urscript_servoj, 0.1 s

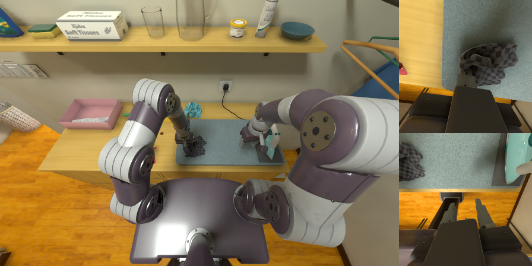R joints 8 -14 30 123 0 40 -18, 301 -221 1123, 0 0 -100, 18 -98 0, 46. L joints -18 27 32 104 0 16 18, 379 82 952, 0 0 -100, 0 -100 0, 2. Torso joints 810. Base. Head 0 57. Camera 11 0 1673, 54 0 -84, 0 -100 0
servoj([0.1313, -0.2450, 0.5264, 2.1541, -0.0030, 0.7013, -0.3103]) # right
rq_move(129) # right
servoj([-0.3224, 0.4723, 0.5652, 1.8229, 0.0087, 0.2801, 0.3110]) # left
rq_move(249) # left
set_torso([0.810])
set_base([0.000, 0.000, 0.0000])
set_head([0.0014, 1.0000])

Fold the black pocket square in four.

servoj([-0.2998, 0.4888, 0.5793, 1.8195, -0.0009, 0.2518, 0.2986]) # left
rq_move(244) # left
